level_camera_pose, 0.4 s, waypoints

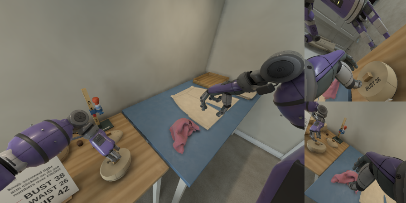R 238 278 338, 0 100 0, -67 0 75, 40, tips 15 19 124, 24 74 125, 7 75 125, -10 40 66. L -184 496 281, 22 95 24, -78 2 63, 40, tips 15 -19 125, 24 -74 125, 7 -74 125, -10 -41 66. Base. Camera 644, 0 57 82, 100 0 0
R559570335500600500433500575040t500500500i500500500m500500500r500500500 L454624320522595524422502563040t500500500i500500500m500500500r500500500 B500500500

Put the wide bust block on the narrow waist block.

R560570334 L454625320522595524422502563039t500498500m500501500
